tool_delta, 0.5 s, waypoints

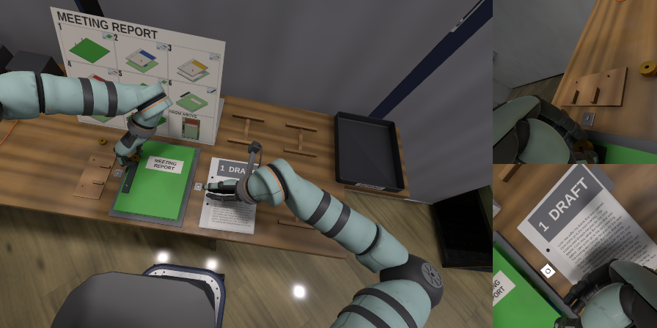R -23 569 189, -93 34 13, 34 94 -5, 15, tips 13 26 104, 18 53 105, 3 53 105. L -238 635 297, 1 100 0, 71 0 70, 13, tips 16 -25 104, 18 -51 105, 4 -51 105. Base. Camera 679, 11 90 42, 99 -12 0

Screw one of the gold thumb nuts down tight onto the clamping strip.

R499500499500500500501t500499500i501500500m500500500 L498499499501500619487t495482494i499510496m500504497 B500500500
